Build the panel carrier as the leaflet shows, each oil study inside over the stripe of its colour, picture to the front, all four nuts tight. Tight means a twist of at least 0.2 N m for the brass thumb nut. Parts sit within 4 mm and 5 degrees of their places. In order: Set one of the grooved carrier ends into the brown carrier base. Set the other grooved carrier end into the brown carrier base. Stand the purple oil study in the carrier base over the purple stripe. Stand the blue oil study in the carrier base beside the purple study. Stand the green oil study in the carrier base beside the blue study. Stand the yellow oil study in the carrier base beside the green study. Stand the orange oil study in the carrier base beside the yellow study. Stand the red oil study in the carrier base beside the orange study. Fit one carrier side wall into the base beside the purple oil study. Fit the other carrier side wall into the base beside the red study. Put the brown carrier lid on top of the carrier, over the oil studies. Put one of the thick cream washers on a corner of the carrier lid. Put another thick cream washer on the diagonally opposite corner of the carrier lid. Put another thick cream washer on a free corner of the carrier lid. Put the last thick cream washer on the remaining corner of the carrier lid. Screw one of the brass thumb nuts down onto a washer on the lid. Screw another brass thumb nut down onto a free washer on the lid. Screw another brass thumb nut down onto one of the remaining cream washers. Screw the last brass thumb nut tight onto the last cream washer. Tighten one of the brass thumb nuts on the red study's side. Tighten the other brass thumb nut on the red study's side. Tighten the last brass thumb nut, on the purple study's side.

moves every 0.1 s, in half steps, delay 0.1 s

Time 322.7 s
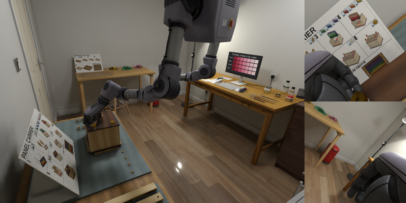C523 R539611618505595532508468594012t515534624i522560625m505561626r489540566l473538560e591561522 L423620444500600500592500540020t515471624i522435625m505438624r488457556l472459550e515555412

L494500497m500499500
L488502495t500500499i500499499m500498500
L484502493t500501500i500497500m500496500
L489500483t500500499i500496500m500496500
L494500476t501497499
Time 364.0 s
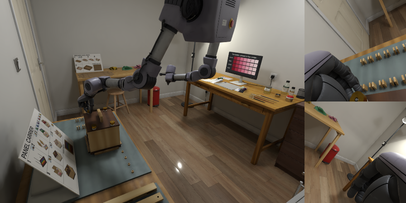C523 R539611618505595532508468594012t515534624i522560625m505561626r489540566l473538560e591561522 L401621489500600500575500433017t515469624i522435626m505438624r489460562l473462557e490554440

L500498500500528500500t503473489i499518494m500512495r500500497l500500498
L500500500500530500500t502470487i498520493m500513494l500500498
L501500502500530500500t502467485i498522492m500514493r500499497l500499498
L501500502500530500500t500467485l500499498
L501500502502530499500r500499498l500499498
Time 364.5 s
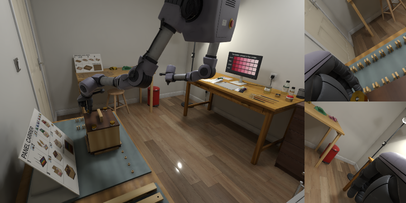C523 R538611618505595532508468594012t515534624i522560625m505561626r489540566l473538560e591561522 L401621489500600499557500418016t519468624i522435626m505439624r489460559l473462554e486552439

L503498501501524497500m500513494r500499498l500499498
L503498501499516498500
L504500503500512500500
L504500503500512500500t497468485r500499500l500499499
L504500503500512500500
